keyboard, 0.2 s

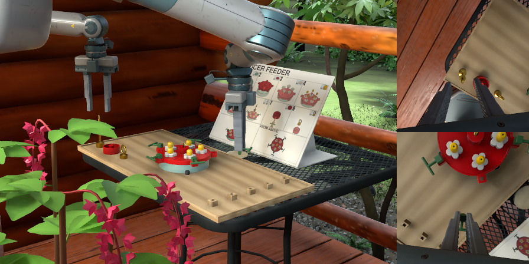R 121 472 1547, 3 100 -1, 32 -1 95, 13. L -321 416 1781, 0 100 0, 98 0 -20, 49. Camera 1292, 0 27 96, 100 0 0

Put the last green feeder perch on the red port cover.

R> a30 r3 w23 q8 x13
